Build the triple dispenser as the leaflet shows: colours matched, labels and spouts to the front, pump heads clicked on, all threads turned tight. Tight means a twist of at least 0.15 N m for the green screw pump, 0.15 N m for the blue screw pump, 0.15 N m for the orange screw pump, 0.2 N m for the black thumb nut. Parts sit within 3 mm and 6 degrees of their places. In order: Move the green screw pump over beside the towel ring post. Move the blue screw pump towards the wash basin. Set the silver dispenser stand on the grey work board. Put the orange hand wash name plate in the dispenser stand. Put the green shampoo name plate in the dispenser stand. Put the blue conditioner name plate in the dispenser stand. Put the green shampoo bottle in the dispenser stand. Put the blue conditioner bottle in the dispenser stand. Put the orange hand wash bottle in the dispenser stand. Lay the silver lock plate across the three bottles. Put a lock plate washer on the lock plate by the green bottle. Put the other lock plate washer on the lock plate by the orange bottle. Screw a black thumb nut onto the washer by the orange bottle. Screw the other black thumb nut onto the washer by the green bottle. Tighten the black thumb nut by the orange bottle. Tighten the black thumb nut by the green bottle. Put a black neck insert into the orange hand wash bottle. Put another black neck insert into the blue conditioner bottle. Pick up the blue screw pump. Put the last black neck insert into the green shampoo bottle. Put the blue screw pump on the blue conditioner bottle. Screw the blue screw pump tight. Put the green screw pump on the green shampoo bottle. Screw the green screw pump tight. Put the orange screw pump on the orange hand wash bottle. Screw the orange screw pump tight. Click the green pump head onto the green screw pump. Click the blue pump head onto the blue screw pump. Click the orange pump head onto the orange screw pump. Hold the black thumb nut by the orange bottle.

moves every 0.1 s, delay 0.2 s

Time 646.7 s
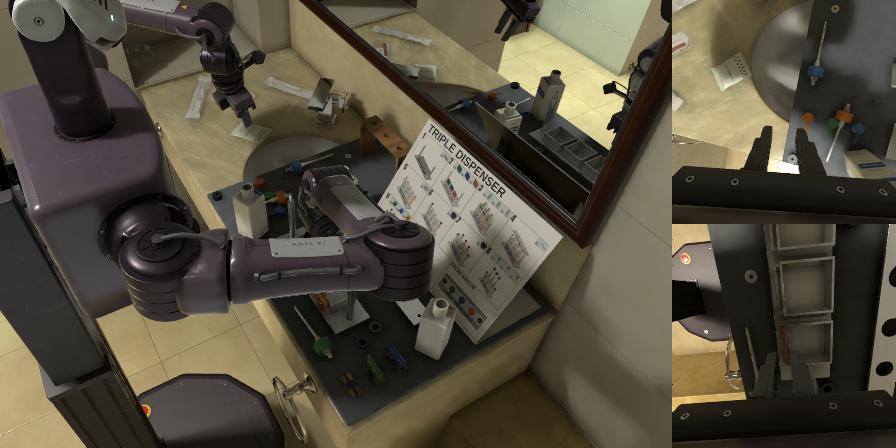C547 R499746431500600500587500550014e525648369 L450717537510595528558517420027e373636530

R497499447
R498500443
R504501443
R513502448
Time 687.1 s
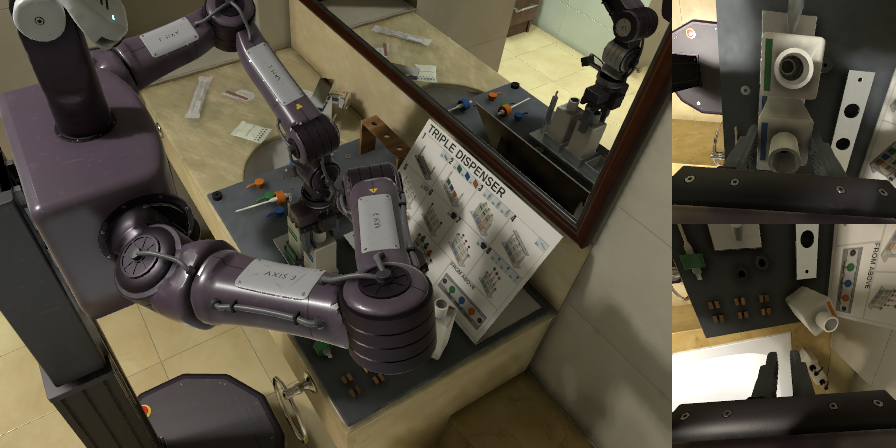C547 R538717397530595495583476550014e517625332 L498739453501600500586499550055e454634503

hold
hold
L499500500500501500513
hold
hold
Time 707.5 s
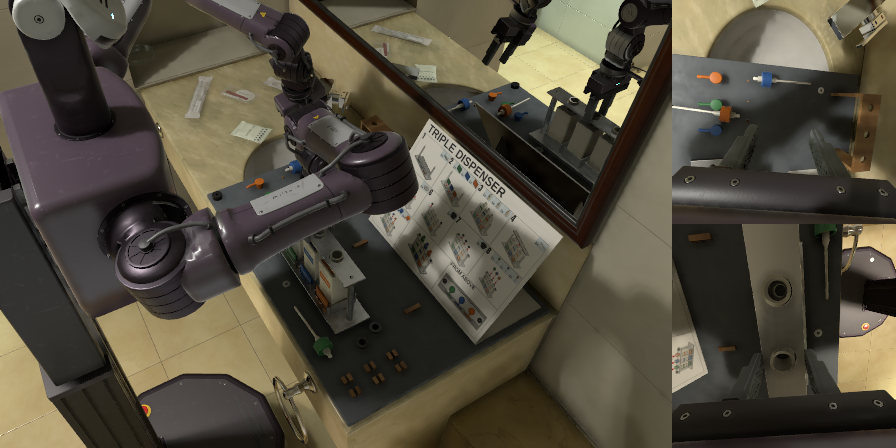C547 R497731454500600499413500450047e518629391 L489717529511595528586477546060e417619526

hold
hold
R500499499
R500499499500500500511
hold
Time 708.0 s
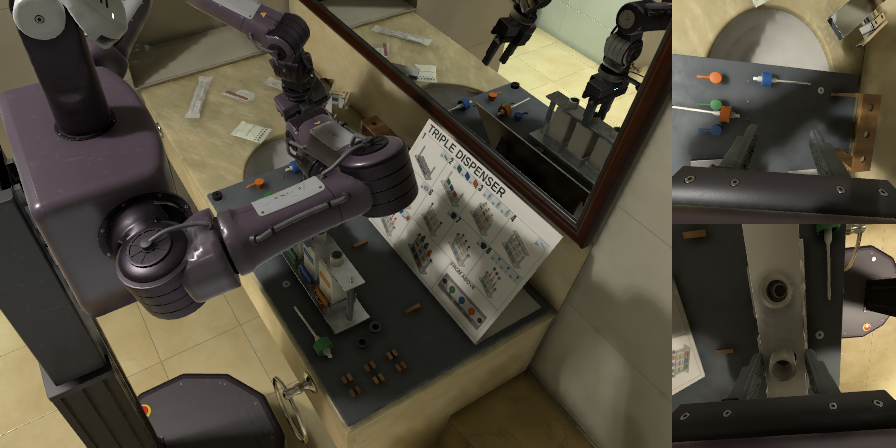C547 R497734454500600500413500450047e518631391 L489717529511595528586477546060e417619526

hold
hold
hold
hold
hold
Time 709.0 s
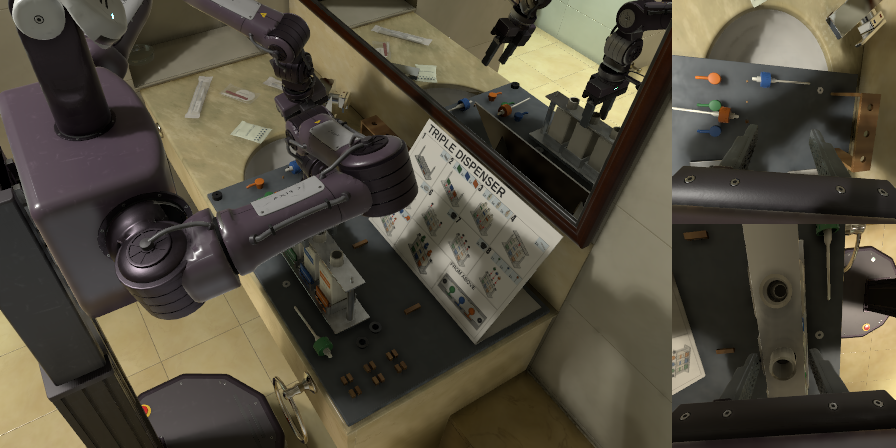C547 R497732454500600499413500450058e518630391 L490718529511595529587476544060e417620526

R524483465499500495500 L522540526512528504460e516533501
R529491456499500494500e505487465 L523542527514529505461e516534498
R531494452499500493500 L523541527515530506500e517534497
R532494453499500493500 L522540527515529507500e517532493
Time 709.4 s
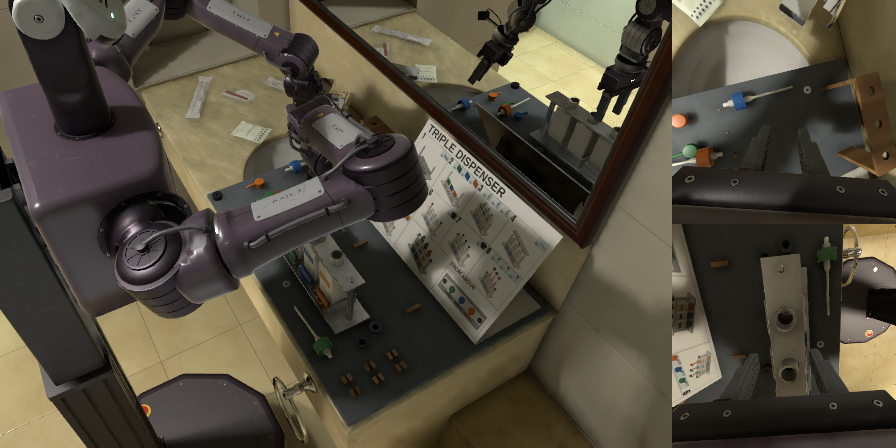C547 R504722445506600499413505450058e520623380 L498732539517592536597479508024e422633528

R531494454498500493500 L520535525514525506500e517529492
R531494454498500493500 L517530521512521505500e514526492
R531494454498500493500 L512520514508515504500e512520492
R530494454498500493500 L506511508505509502500e507514495
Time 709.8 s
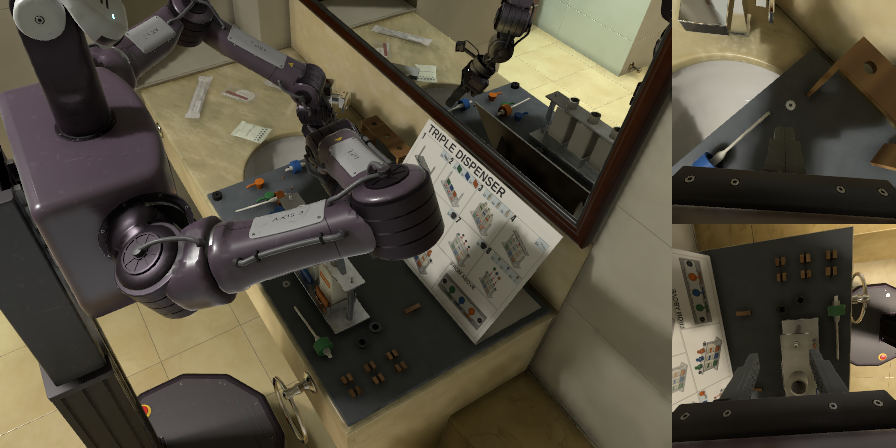C547 R518720424516599497414513450058e521619361 L508750551525585546593492464000e429647526

R528494458499500493500 L503504502503504500500
R524495464499500494500
R517496474499500496500 L500498499
R510497484
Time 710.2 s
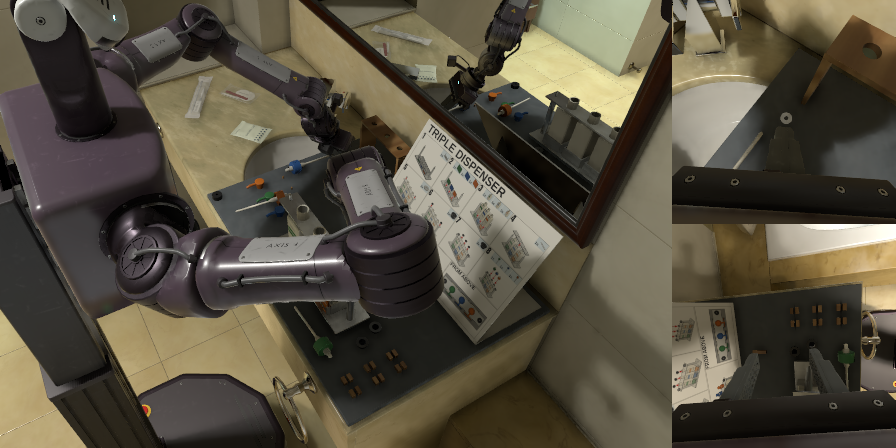C547 R532718405526596496416521450058e518619341 L512757556529582550587500450000e432652524

R504498493499500499500
hold
R499499500500500499500
hold
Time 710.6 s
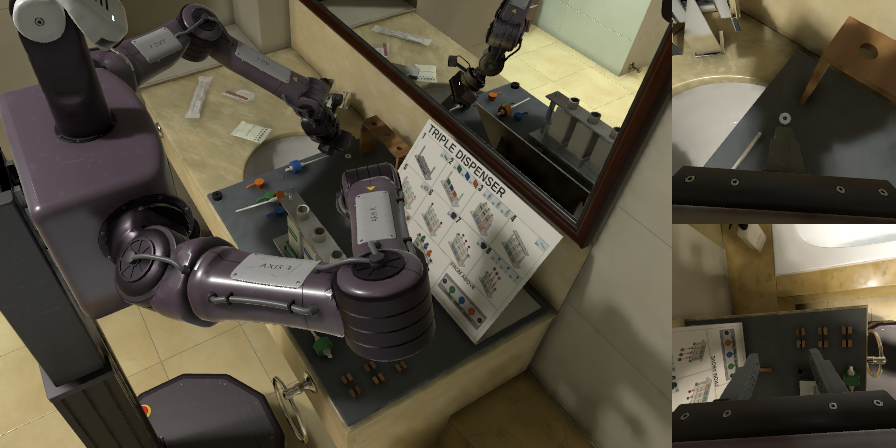C547 R538717396530595495417523449058e516621333 L512757556529582550587500450000e432652524

hold
R499500500 L504499508
L509500517
L511506519
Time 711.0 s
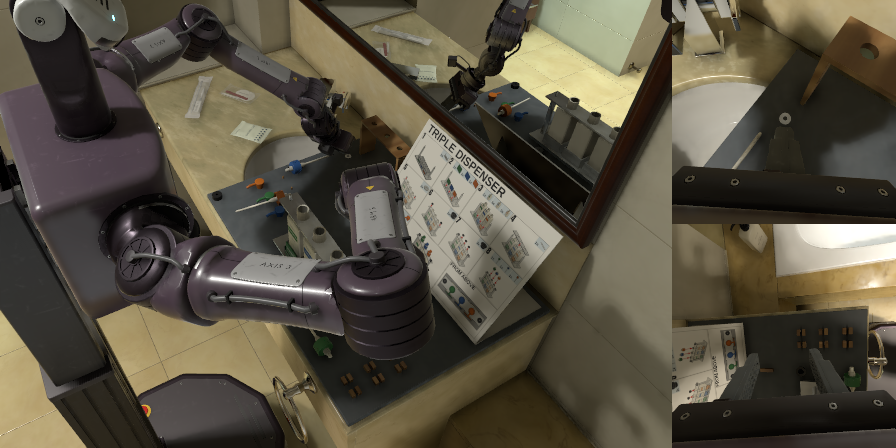C547 R538717396530595495417524449058e516621333 L512757556529582550586500450000e432653523

R499499500 L510514517
L508517514
L506517510
L503513505
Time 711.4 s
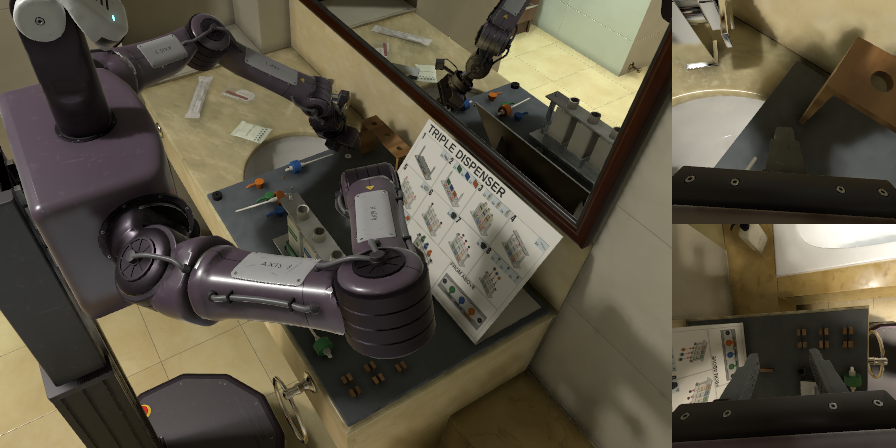C547 R538717397530595495417524449058e516621333 L517761564529582549587500450000e436657520

L500508501
L498503500
L497501499
L494501492
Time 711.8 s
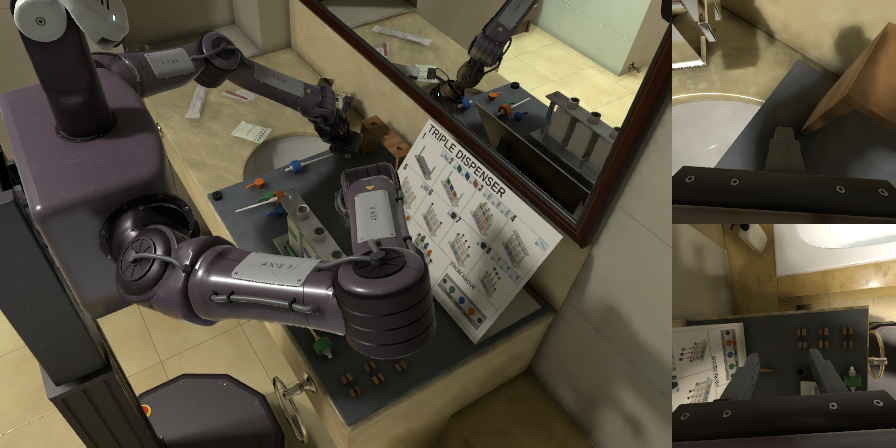C547 R538717397530595495417524449058e516621333 L519767566529582549587500450000e440663516

L489501484
L485501477
L484501474
L484501473
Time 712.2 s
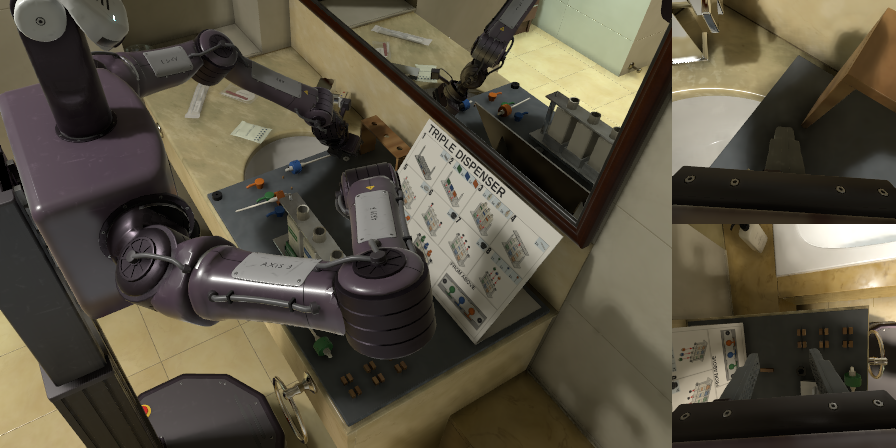C547 R538717397530595495417524449058e516621333 L517767563530581550587499450000e437661519

L484501474
L486501477
L489501482
L493501490
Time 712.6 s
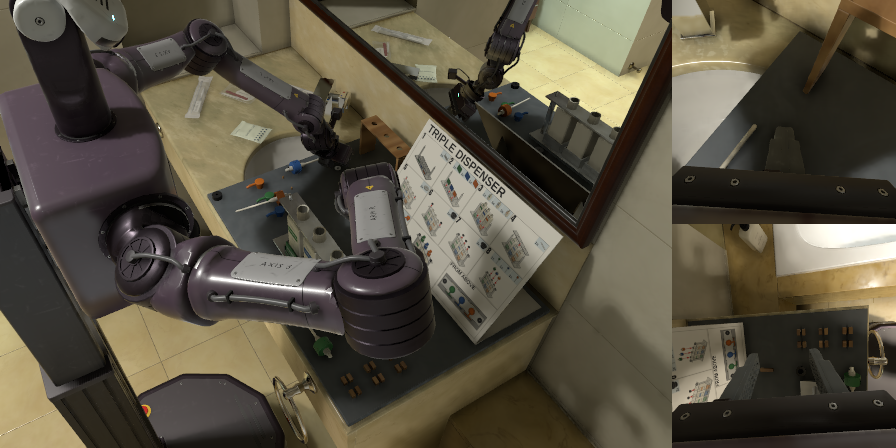C547 R538717397530595495417524449058e516621333 L511767554530581551587499450000e433659522

L496500495
L498496498e504497498
L498492498
L500492499
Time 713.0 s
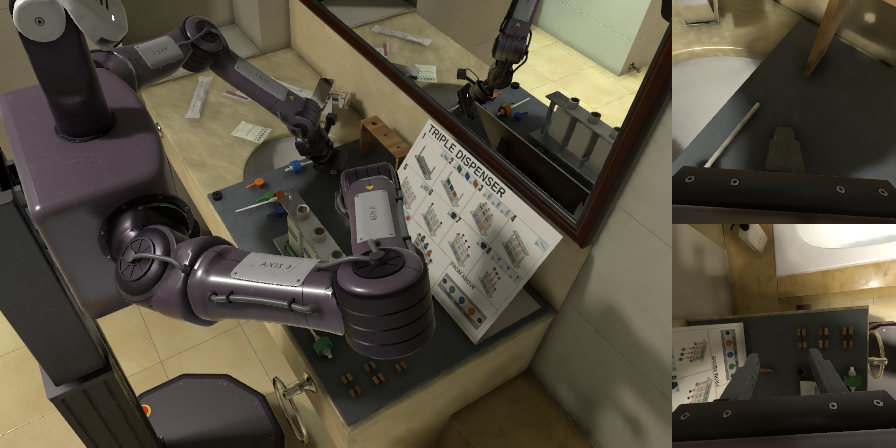C547 R538717397530595495417524449058e516621333 L509767549530581550587500450000e431658523

hold
hold
hold
hold
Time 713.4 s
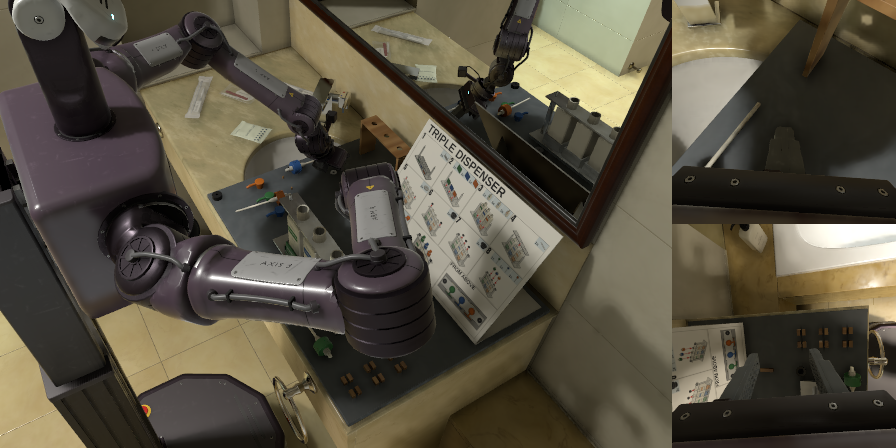C547 R538717397530595495417524449058e516620333 L508765548529582550586500450000e431656523

hold
L499498501
hold
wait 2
L498493499497500502500
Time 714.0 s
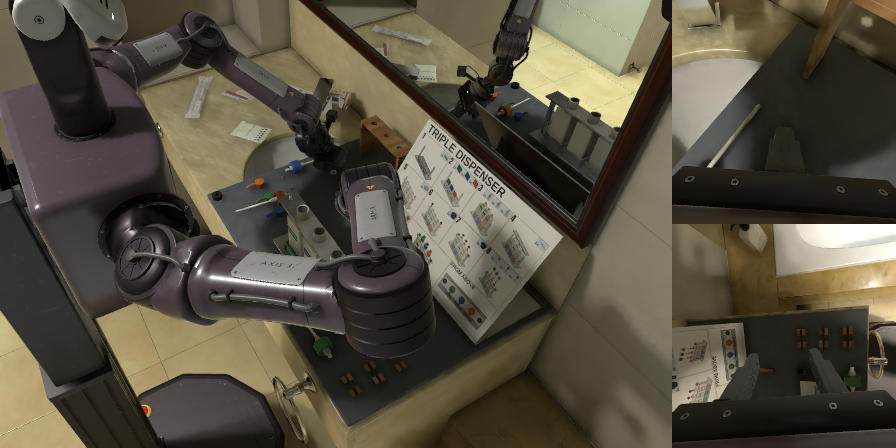C547 R538717397530595495417524449058e516620333 L508765549529582550587500450000e431656523

L498488498492500505534
L497488496484500509500
L495490494477500513500
L495491493475500515500
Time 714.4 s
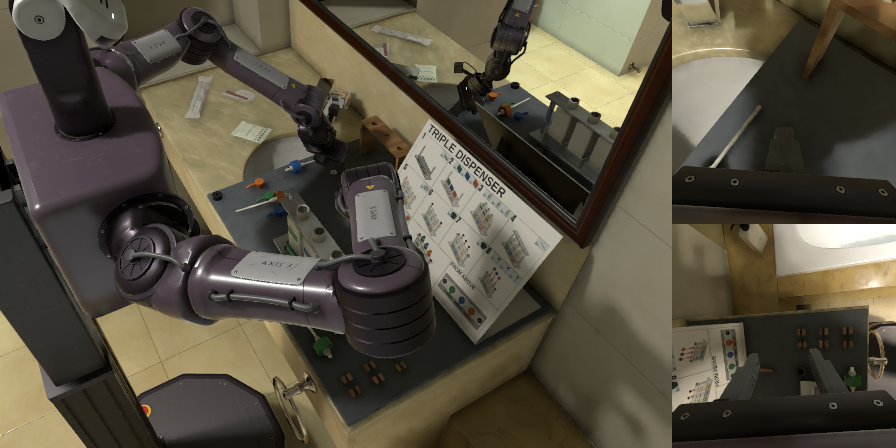C547 R538717397530595495417524449058e516620333 L508762548524587542587500450000e431654524

L494493493476500514500
L495494493481500511500
L497494494487500507500
L498496496494500503500
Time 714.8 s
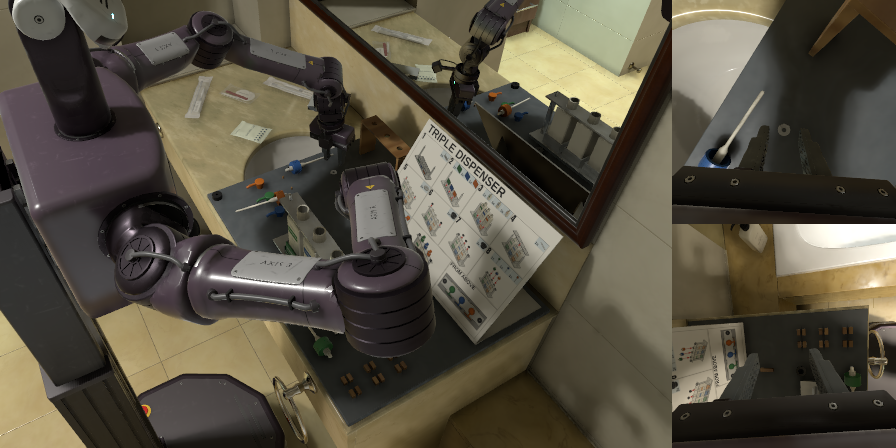C547 R538717397530595495417524449058e516620333 L506758546505600508587500450034e438654519

hold
hold
L497499499500500500500
L498501499
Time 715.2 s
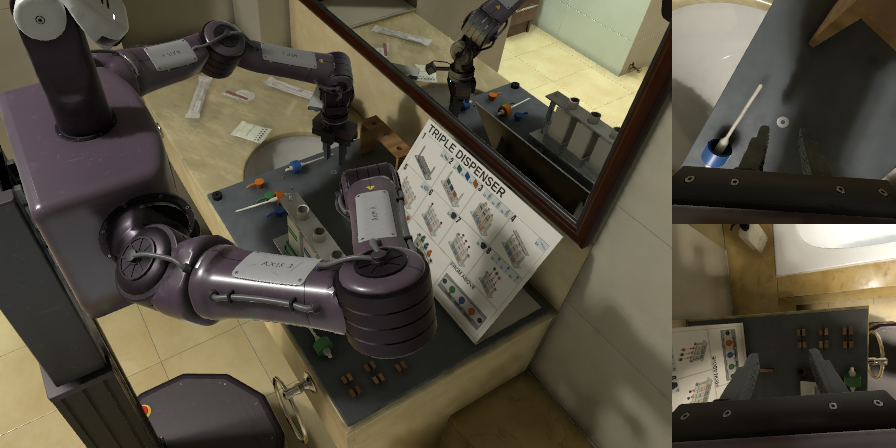C547 R538717397530595495417524449058e516620333 L506757545500600500587500450034e444656514

L498507499
L497513498
L497518498
L497521498
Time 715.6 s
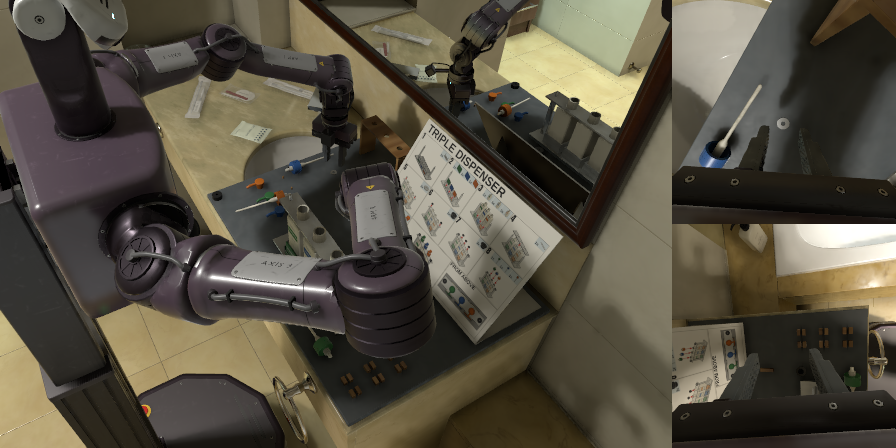C547 R538717397530595495417524449058e516620333 L506760545500600500587500450034e445657513

L497517499
L497512499
L498505499
hold
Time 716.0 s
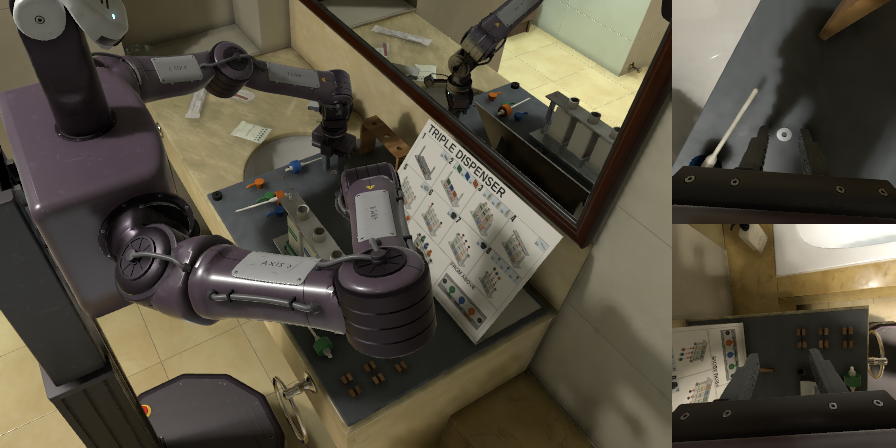C547 R538717397530595495417524449058e516620333 L506768545500600500586500450034e448664508

hold
hold
L497502498500500500466
hold
hold
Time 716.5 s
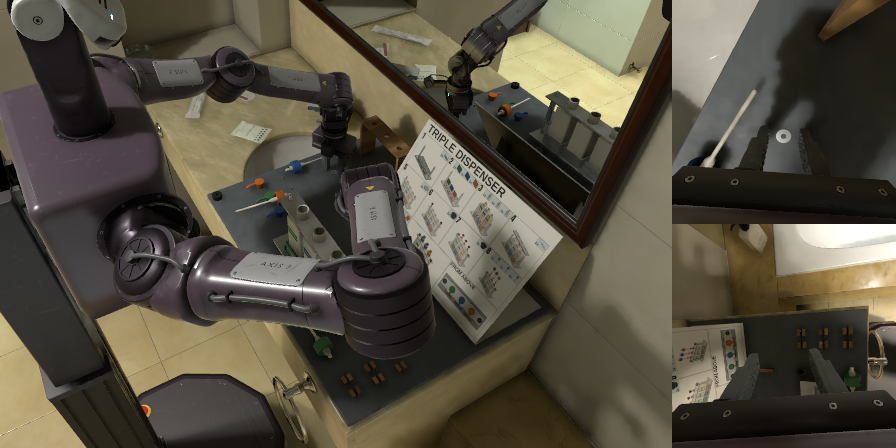C547 R538717397530595495417524449058e516620333 L506768545500600500586500450034e449666506

hold
hold
hold
hold
hold
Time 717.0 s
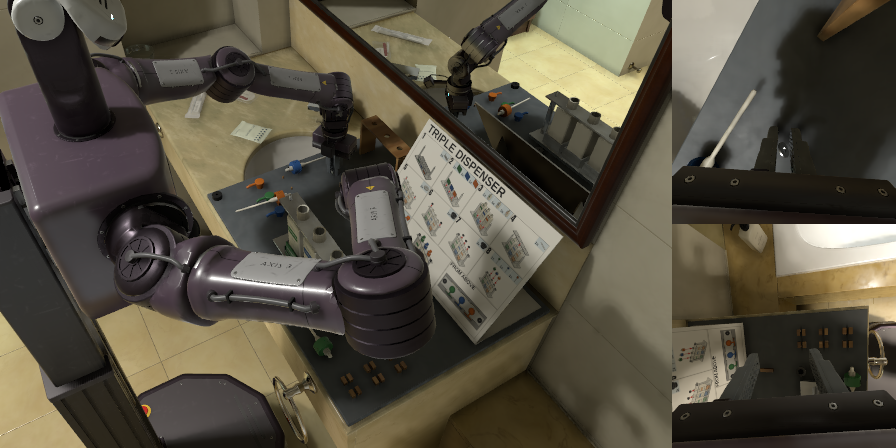C547 R538717397530595495417524449058e516620334 L506768545500600500587500450006e449666506

L496497498
L495487496500499500500
L492477489500495500500
L488470478500489500500
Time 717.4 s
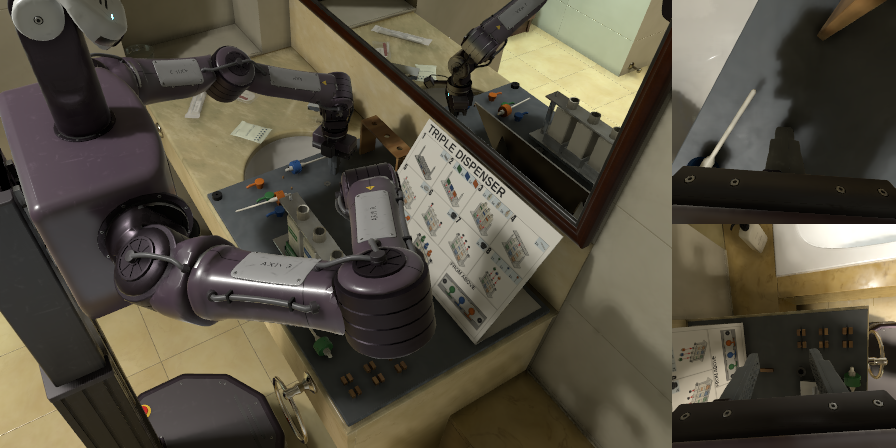C547 R538717397530595495417524449058e516620333 L506768545500600500587500450000e447663509

L485467469500485500500
L483466461500482500500
L482466454499479500500
L482467453499478500500e480485512
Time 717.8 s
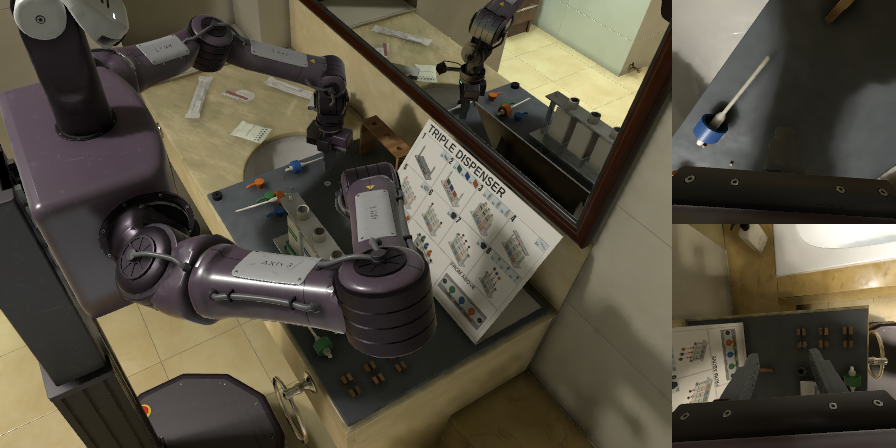C547 R538717397530595495417524449058e516620333 L502757537500600500593500463000e436655521

L481467453499478500500e487476508
Re501499503 L480468452499477501500e495468503
L480468452499477501500e498468500
L480468453499477501500e499471498
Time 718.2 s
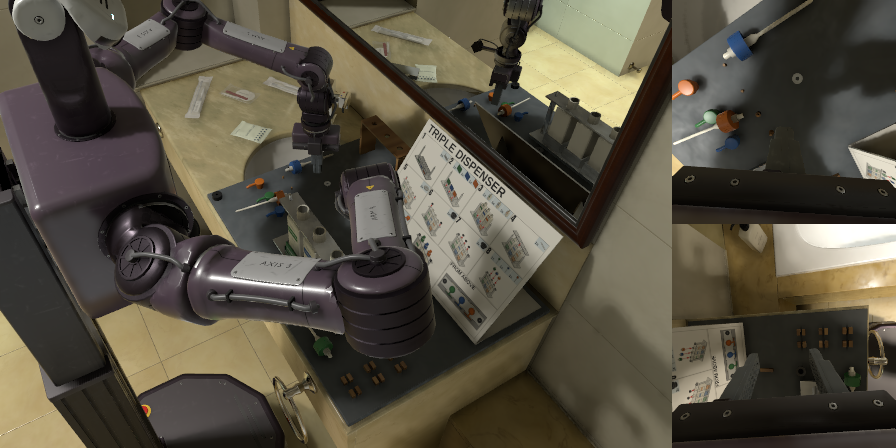C547 R538717397530595495417524449058e516620333 L494742517501600500600499495000e425646528

L481468454499478501500e503472495
L481470456499479501500e506471492
L483475461499482501500e506476492
L487489471499487501500e508489493
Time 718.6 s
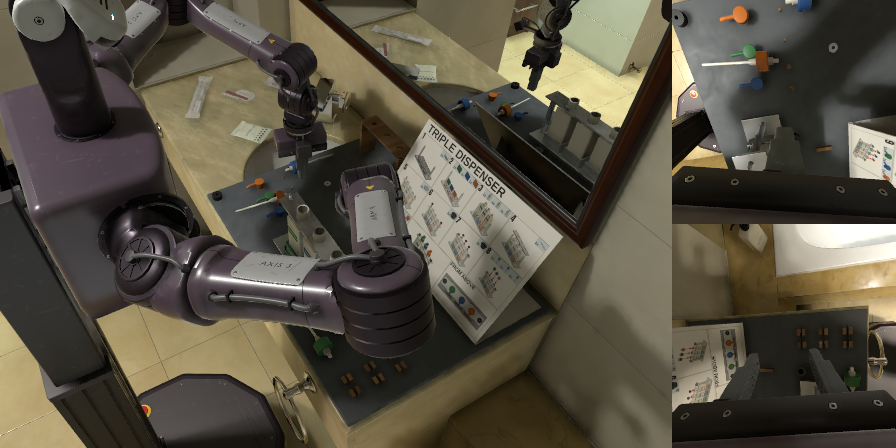C547 R538717397530595495417524449058e516620333 L486727496501600500596499529000e423633527

L492502482499491502500e509501496
L496511492
L498514498500499500500
L498509500
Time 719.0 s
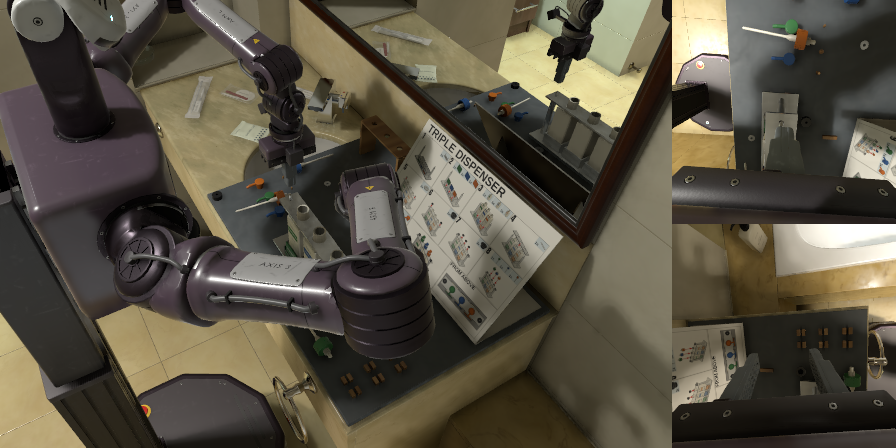C547 R538717396530595495417524449058e516620334 L481722484500600500587500549000e425627525

hold
hold
hold
L503499509500500500534
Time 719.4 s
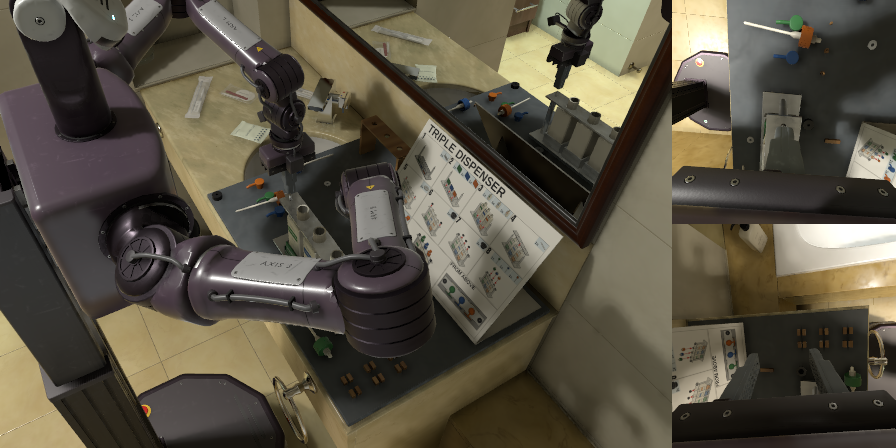C547 R538717397530595495417524449058e516620333 L480726483500600500587500550000e426629525

L508500520
L513501534
L516503545
L518509548e502504500
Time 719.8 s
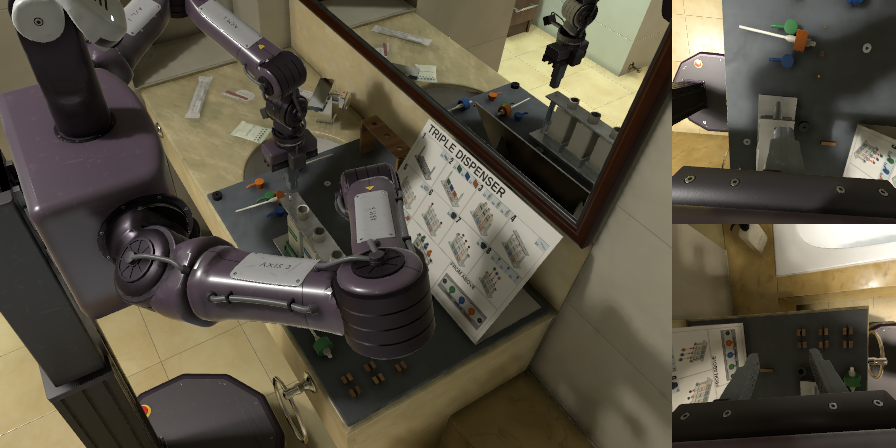C547 R538717397530595495417524450058e516620333 L482726487500600500587500550000e425629526

L518516547e508506498
L517524544e512512497
L516531540e516516495
L514536537
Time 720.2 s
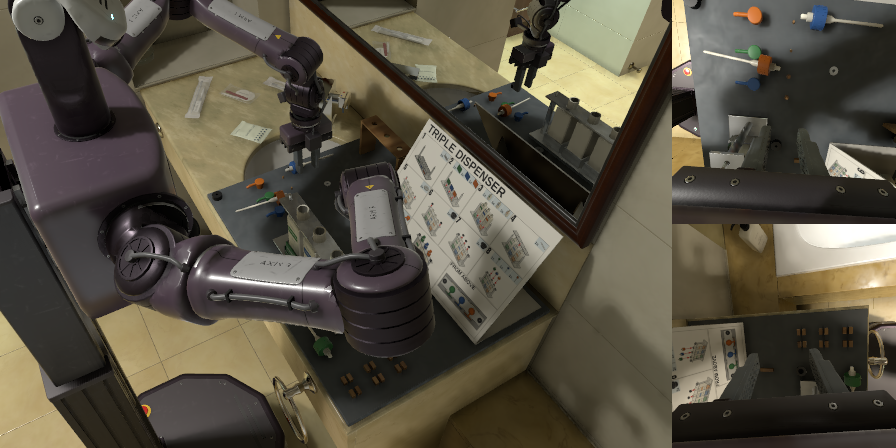C547 R538717397530595495417524449058e516620334 L491730508500600500587501550034e425631526

L513538534
L511537530
L510533526e519530490
L507524518e515525491
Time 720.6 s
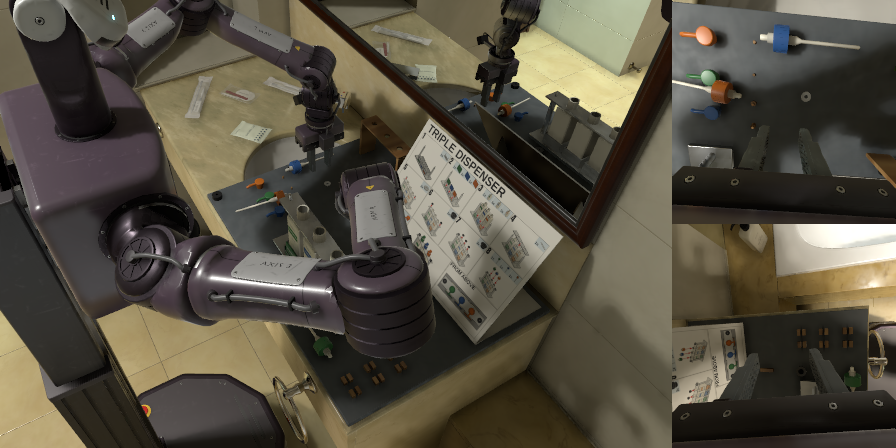C547 R538717397530595495417524449058e516620333 L498748526499600500587501550034e434642523

L504515510e510516492
hold
L500500499
L499499499
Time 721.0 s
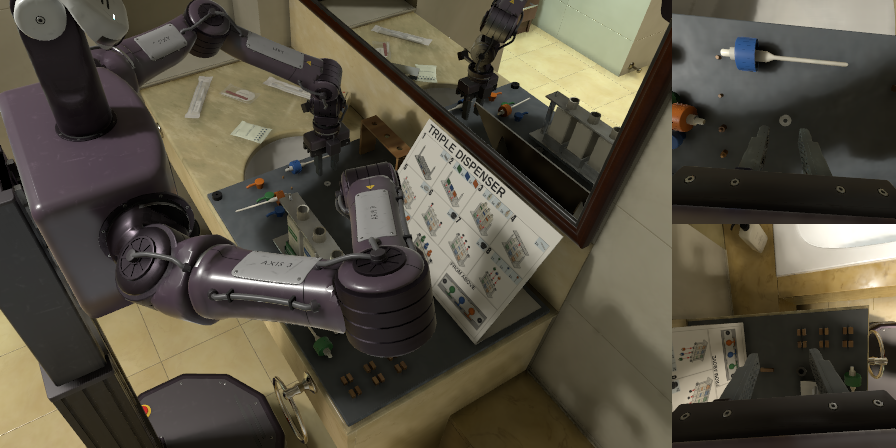C547 R538717397530595495417524449058e516620333 L501757534500600500587500550034e437649521

hold
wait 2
L498500499
hold
hold
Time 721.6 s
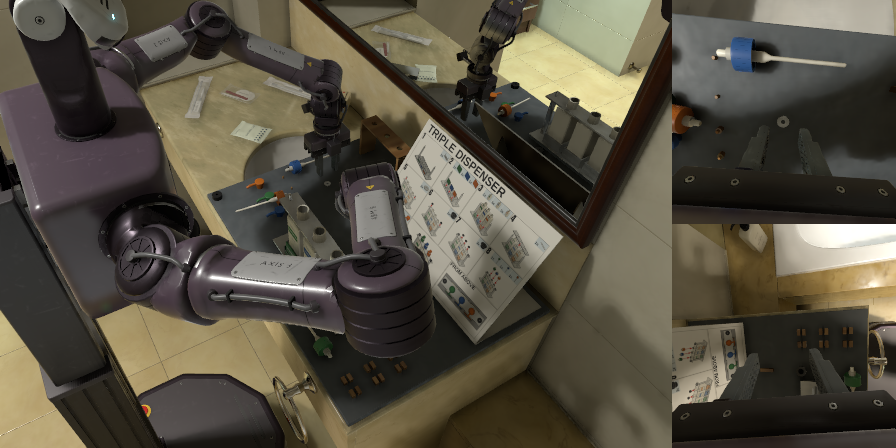C547 R538717397530595495417524449058e516620333 L501757534500600500587500550034e437649521

L499499499
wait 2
L499507499
L499514498
L499519498
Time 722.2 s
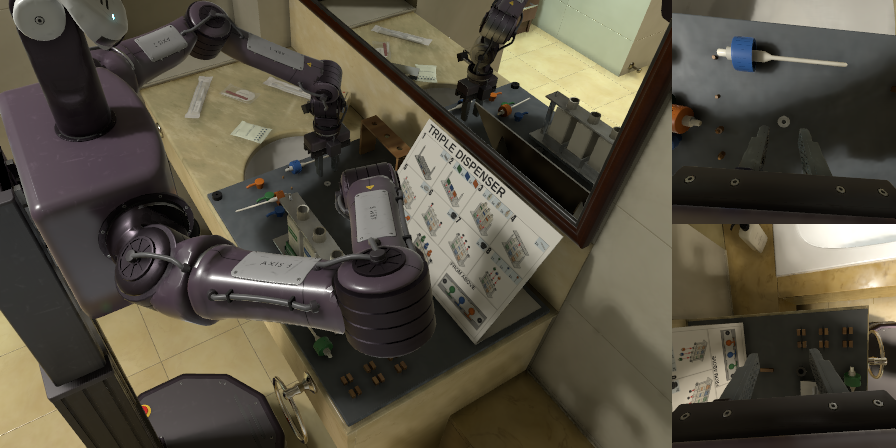C547 R538717397530595495417524449058e516620333 L501758534500600500587500550034e437649521

L499521499
L499518499
L499511500
L498505499
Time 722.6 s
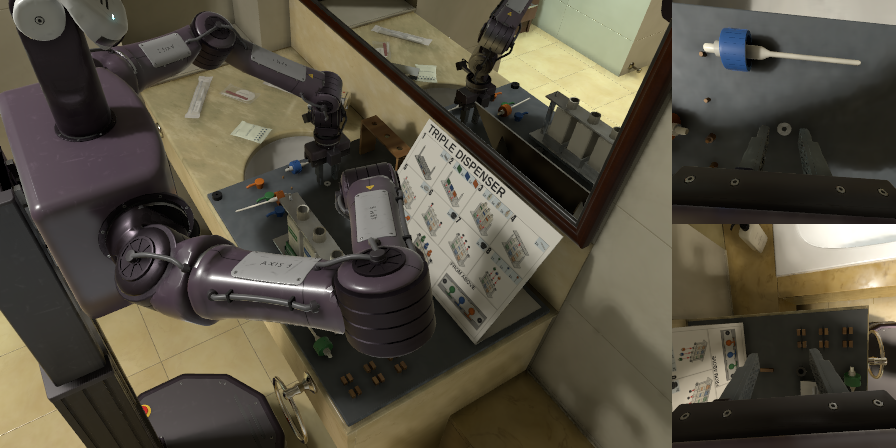C547 R538717397530595495417524449058e516620333 L501766533500600500587500550034e440655518

hold
hold
hold
L498502499
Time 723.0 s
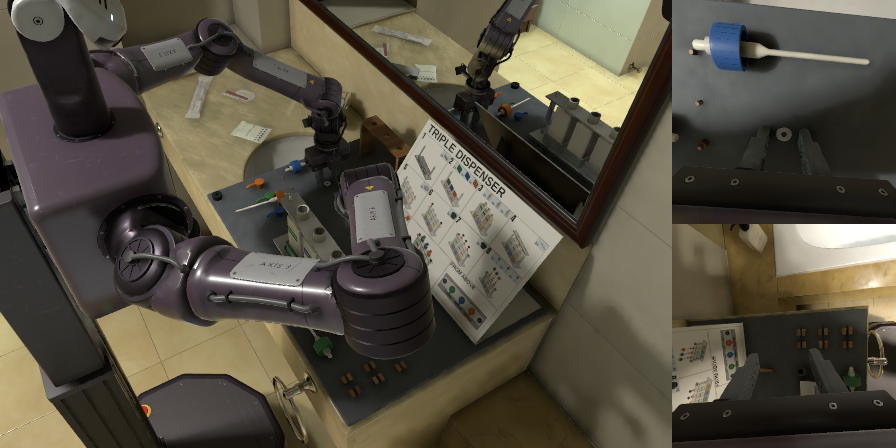C547 R538717396530595495417524449058e516620333 L502768533500600500587500550034e440657517

L498501500500500500466
hold
hold
hold
hold
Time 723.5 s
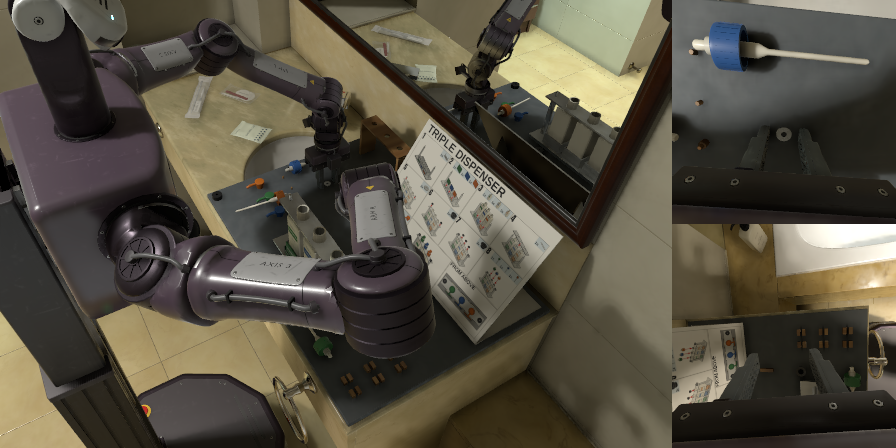C547 R538717397530595495417524449058e516620334 L502768533500600500587500550026e440657517

hold
L498499499
L498490498
L497478494
L491466482
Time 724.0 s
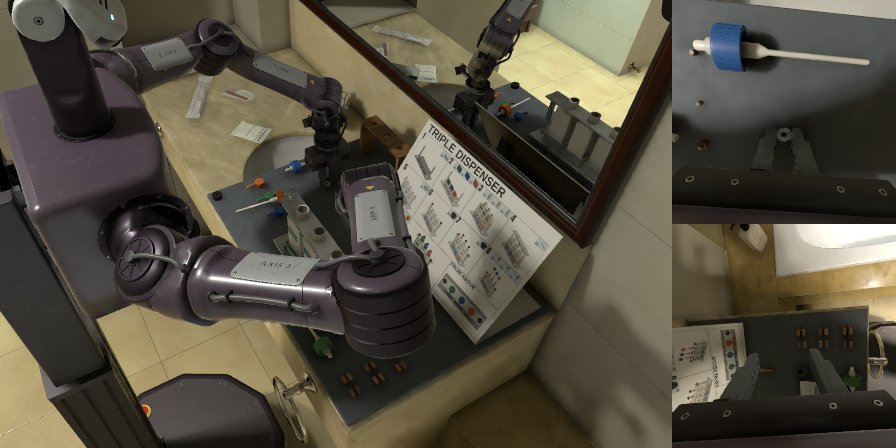C547 R538717397530595495417524449058e516620334 L501768533500600500587500550017e440656517

L485461467
L482460459e482474512
L482461456e486475508
L482462455
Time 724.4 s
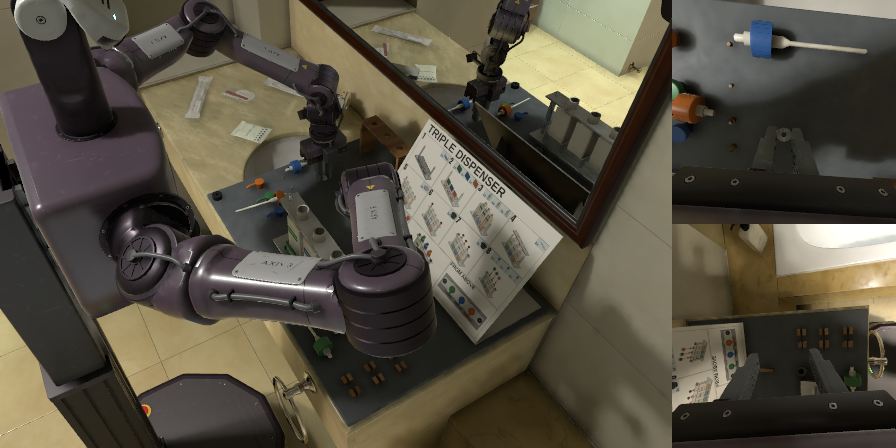C547 R538717397530595495417524449058e516620333 L498755525501600500587499550017e433648523

L482462455
L481462455
L481462455e497482499
L481464457e500475496
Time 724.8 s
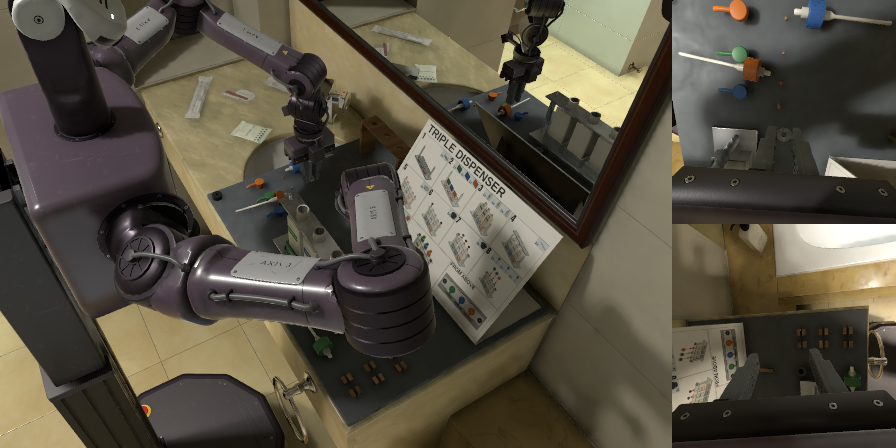C547 R538717397530595495417524450058e516620334 L491738506501600500587499550017e426638527

L483468461e504471492
L487482470e506477492
L492497480e508490494
L496509490
